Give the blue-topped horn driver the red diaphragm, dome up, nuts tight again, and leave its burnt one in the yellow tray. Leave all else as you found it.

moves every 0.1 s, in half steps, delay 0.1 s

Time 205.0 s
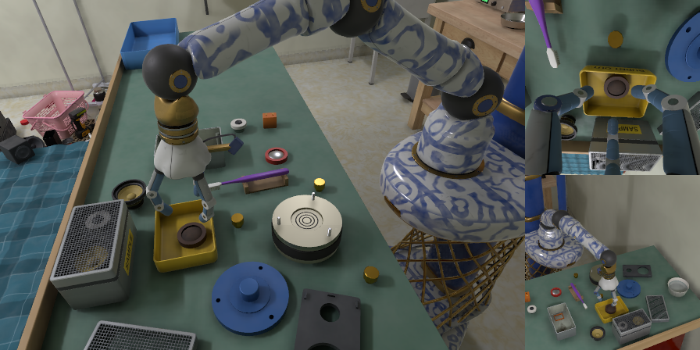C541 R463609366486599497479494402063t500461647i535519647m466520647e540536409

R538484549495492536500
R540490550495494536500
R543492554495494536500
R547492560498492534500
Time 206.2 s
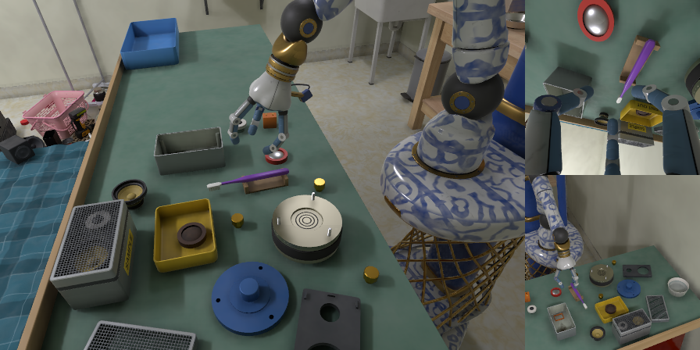C541 R493607408466594494501494400063t500460647i535520647m466520647e583509427

R530510548509492461500
R530516546509492463500
R527532542506492467500
R522546535506490472500
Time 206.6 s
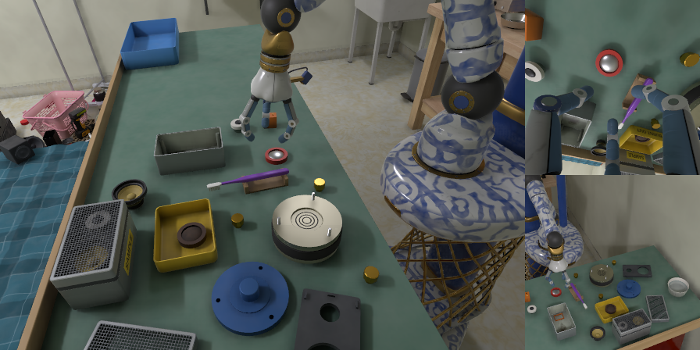C541 R500611419492600498506499400063t500460647i535520647m466520647e576512434

R513546522504492482500
R507540509503494492500
R502522502
R500508500
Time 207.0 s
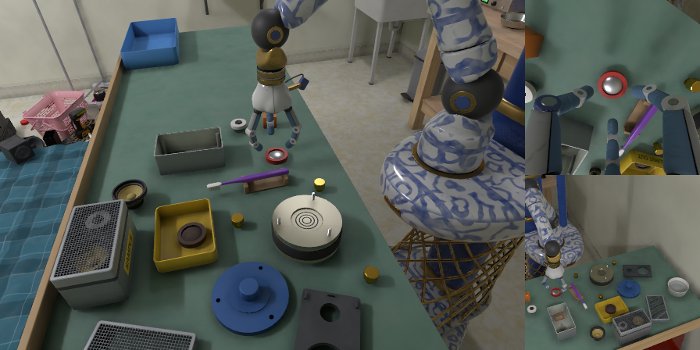C541 R502619422500600500511500401063t500460647i535520647m466520647e570516437

hold
hold
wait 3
R507510505t500499500m499500500
R515522508
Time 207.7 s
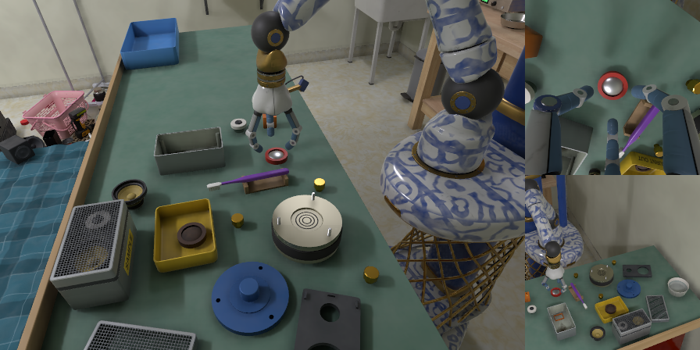C541 R502620422500600500511500401063t500460647i535520647m466520647e570516437

R511530507
R506534503
R500532500
R500528498
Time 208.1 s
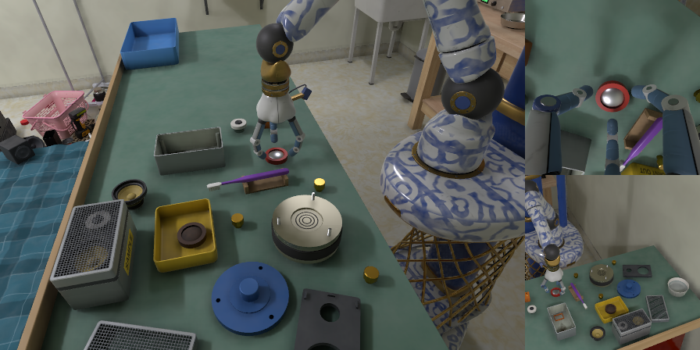C541 R504627423500600500511500401064t500460647i535520647m465520647e568517439

R500516500
hold
hold
Rt500503500i497499500m503498500
Rt500505500i495498500m505497500
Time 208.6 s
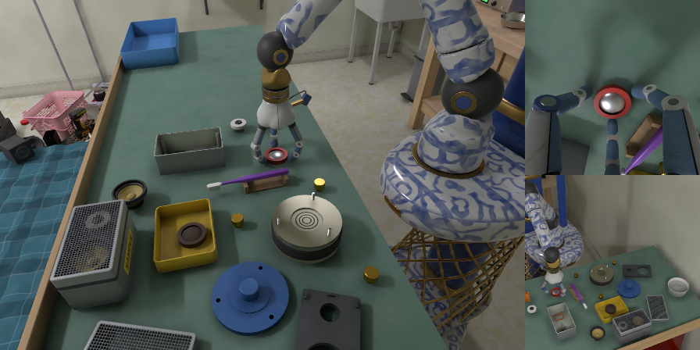C541 R504629423500600500511500401063t500460647i534519647m466520647e567518439

Rt500505500
Rt500506500i496497500m505497500
Rt500506500i496497500m505497500
Rt500501500i499499500m501500500
